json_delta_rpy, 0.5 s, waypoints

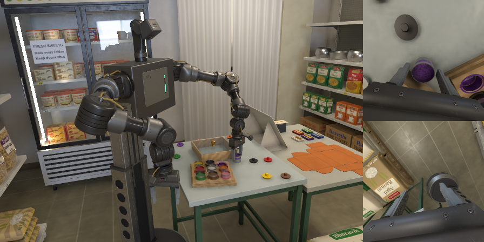R 400 -380 177, 0 0 -100, -93 -37 0, 80. L 438 365 39, 0 0 -100, -26 -96 0, 67. Camera 913 -1105 786, -48 82 -31, 87 49 -5

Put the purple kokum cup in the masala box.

{"right": {"position": {"x": 0.2, "y": -0.1, "z": -0.2}}, "left": {"position": {"x": -0.6, "y": -0.6, "z": 1.1}, "grip": 0.37}}
